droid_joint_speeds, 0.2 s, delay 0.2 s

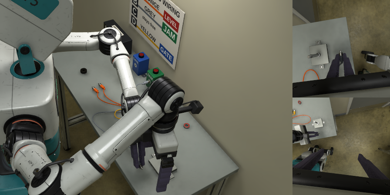R joints 156 56 -125 85 -57 115 -154, 384 -386 1272, 0 0 -100, 0 -100 0, 128. L joints 92 -2 -101 85 -92 65 -164, 416 -145 924, 8 -25 -97, -95 -31 0, 14. Torso joints 400. Base. Camera 181 -892 2062, 21 67 -71, 97 -22 8

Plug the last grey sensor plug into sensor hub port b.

[0.00, 0.00, 0.00, 0.00, 0.00, 0.00, 0.00, 0.00, 0.28, 0.35, 0.18, 0.37, 0.20, 0.27, 0.27, 1.00, 0.000, 0.000, 0.000, 0.00]
